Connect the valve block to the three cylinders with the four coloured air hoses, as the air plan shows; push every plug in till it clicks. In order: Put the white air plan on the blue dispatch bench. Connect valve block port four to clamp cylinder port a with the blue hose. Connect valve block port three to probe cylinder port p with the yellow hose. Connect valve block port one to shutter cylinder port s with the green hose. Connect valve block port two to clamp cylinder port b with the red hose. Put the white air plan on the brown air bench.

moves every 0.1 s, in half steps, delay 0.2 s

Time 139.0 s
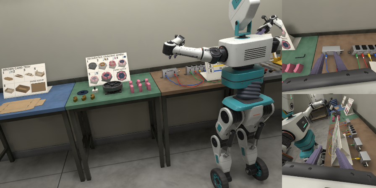C523 R742604742422553468489539592060e798592693 L560627742480571568596500528040e542581627

done
